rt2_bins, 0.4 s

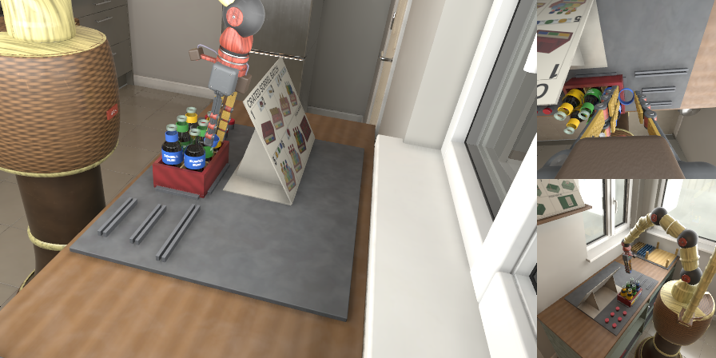R 539 -182 212, -20 2 -98, -12 -99 0, 30. Base. Camera 747 -1034 649, -7 84 -53, 99 14 9

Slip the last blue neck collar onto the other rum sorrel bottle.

0 99 169 135 129 142 133 206 128 128 128
